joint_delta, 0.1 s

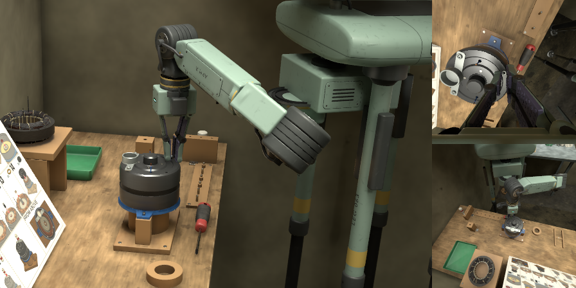R joints -68 107 54 131 53 104 20, 507 -17 180, 0 1 -100, -100 5 0, 8. Torso joints 598. Base. Camera 954 1372 768, -34 -87 -36, -94 34 6

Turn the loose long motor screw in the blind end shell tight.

R505496499496503500779497 B500500500
